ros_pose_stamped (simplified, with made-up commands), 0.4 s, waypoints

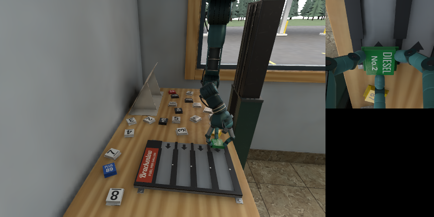R 63 295 54, 1 1 -100, 87 -50 0, 49, tips 0 -35 152, 31 18 152, -24 14 150. Base. Camera 227 975 573, 12 -88 -47, -99 -13 -1
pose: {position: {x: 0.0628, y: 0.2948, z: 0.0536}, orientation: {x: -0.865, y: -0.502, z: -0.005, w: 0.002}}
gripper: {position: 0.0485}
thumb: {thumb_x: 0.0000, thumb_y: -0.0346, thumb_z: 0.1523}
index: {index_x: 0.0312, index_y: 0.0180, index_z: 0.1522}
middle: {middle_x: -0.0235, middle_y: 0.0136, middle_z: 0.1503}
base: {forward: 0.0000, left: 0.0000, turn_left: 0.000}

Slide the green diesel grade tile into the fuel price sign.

pose: {position: {x: 0.0611, y: 0.2942, z: 0.0356}, orientation: {x: -0.864, y: -0.503, z: -0.004, w: 0.012}}
gripper: {position: 0.0336}
thumb: {thumb_x: 0.0000, thumb_y: -0.0222, thumb_z: 0.1486}
index: {index_x: 0.0162, index_y: 0.0070, index_z: 0.1463}
middle: {middle_x: -0.0173, middle_y: 0.0094, middle_z: 0.1481}
base: {forward: -0.0001, left: 0.0000, turn_left: 0.000}
